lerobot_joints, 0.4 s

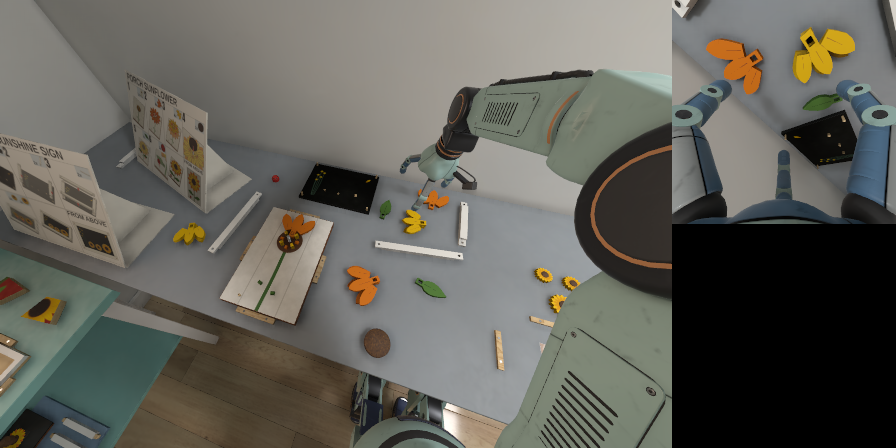R joints -13 22 84 1 52 -106, 559 145 105, 17 11 -98, -46 89 2, 126, tips 0 -71 146, 61 36 147, -61 35 146. Torso joints 117. Base. Camera 58 232 574, 53 18 -83, 32 -95 0
{"j1.pos": -13.2, "j2.pos": 21.5, "j3.pos": 83.5, "j4.pos": 1.3, "j5.pos": 52.1, "j6.pos": -105.6, "grip.pos": 88, "thumb_x.pos": 0.0, "thumb_y.pos": -70.9, "thumb_z.pos": 146.3, "index_x.pos": 61.3, "index_y.pos": 35.7, "index_z.pos": 146.8, "middle_x.pos": -61.2, "middle_y.pos": 35.1, "middle_z.pos": 146.4, "t1.pos": 117.1, "forward.pos": 0.0, "left.pos": 0.0, "turn_left.pos": 0.0}

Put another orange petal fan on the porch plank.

{"j1.pos": -8.2, "j2.pos": 40.9, "j3.pos": 52.4, "j4.pos": 0.6, "j5.pos": 82.1, "j6.pos": -109.1, "grip.pos": 89, "thumb_x.pos": 0.0, "thumb_y.pos": -70.4, "thumb_z.pos": 146.3, "index_x.pos": 61.1, "index_y.pos": 35.4, "index_z.pos": 146.8, "middle_x.pos": -61.2, "middle_y.pos": 34.9, "middle_z.pos": 146.4, "t1.pos": 117.1, "forward.pos": -0.1, "left.pos": 0.0, "turn_left.pos": 0.0}
